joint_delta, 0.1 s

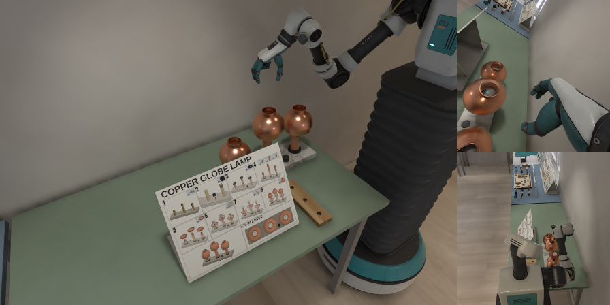R joints 30 22 114 8 -108 23, 496 -361 357, 1 -1 -100, 92 -39 2, 63, tips 15 8 124, 24 85 126, 6 85 126, -10 40 66, -21 39 60. Torso joints 454. Base. Camera 1137 466 857, -37 -68 -64, -86 51 -5

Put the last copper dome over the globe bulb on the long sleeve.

done
